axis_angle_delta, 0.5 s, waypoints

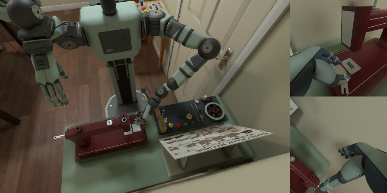R 438 -185 478, 0 0 -100, 100 0 0, 81, tips 13 -10 103, 18 89 104, 3 90 105, -11 90 102. L 427 21 107, -13 -73 -67, -98 19 -1, 18, tips 13 -18 104, 13 -60 105, 6 -37 62, -8 -34 55. Base. Camera 750 -7 849, -52 13 -85, 24 97 0

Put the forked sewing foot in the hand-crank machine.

right position: 0.0 0.0 0.0
left position: -0.6 -0.1 -3.1; rotation: -0.70 0.48 -0.54 2.5; gripper: 1.8; thumb: 0.0 0.0 0.0; index: 0.0 0.0 0.0; middle: 0.0 0.0 -0.1; ring: 0.0 0.0 -0.1
base: 0.0 0.0 0.0
